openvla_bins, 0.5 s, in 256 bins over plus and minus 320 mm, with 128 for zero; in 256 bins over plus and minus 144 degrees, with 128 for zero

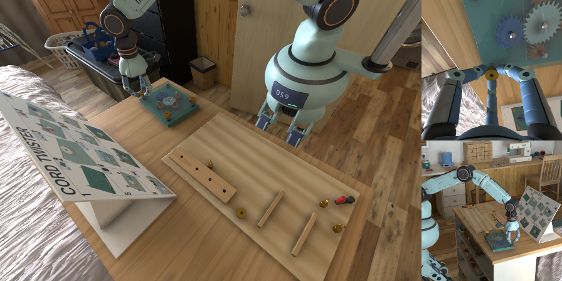R -267 -188 738, 1 63 78, 2 78 -63, 20, tips 0 -17 147, 16 9 146, -15 10 146. Base. Camera 1306, -2 -63 -78

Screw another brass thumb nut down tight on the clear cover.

128 128 128 128 164 172 9 128 128 128 128 128 128 128 128 128 128 128 128
